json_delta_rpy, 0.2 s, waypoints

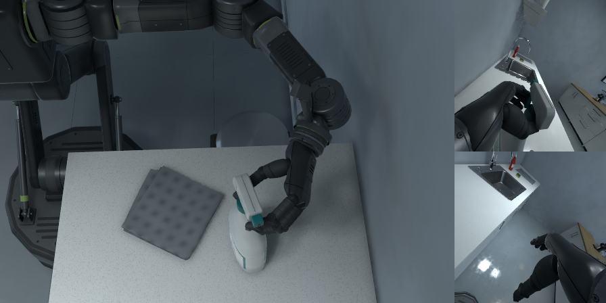R 369 9 354, 0 0 -100, 100 0 0, 96, tips 15 -12 123, 21 106 124, 4 106 125, -13 107 122, -28 104 102. L 451 559 214, 32 -87 -37, -95 -31 -10, 42, tips 16 -20 124, 21 -81 125, 4 -74 124, -12 -74 121, -27 -75 109. Camera 785 542 1031, -47 -1 -88, 2 100 -3

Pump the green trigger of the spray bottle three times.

{"right": {"position": {"x": -0.2, "y": -0.6, "z": 0.2}, "rotation": {"roll": 0.1, "pitch": 0.0, "yaw": 0.0}}, "left": {"position": {"x": -1.4, "y": -0.1, "z": 0.7}, "rotation": {"roll": 0.0, "pitch": -0.1, "yaw": 0.0}, "grip": 0.28, "thumb": {"thumb_x": 4.0, "thumb_y": -37.6, "thumb_z": -13.0}, "index": {"index_x": -1.1, "index_y": 30.1, "index_z": -7.0}, "middle": {"middle_x": 0.0, "middle_y": 9.0, "middle_z": -1.9}, "ring": {"ring_x": 0.0, "ring_y": 3.0, "ring_z": 0.0}, "little": {"little_x": 0.0, "little_y": 2.0, "little_z": 0.0}}}
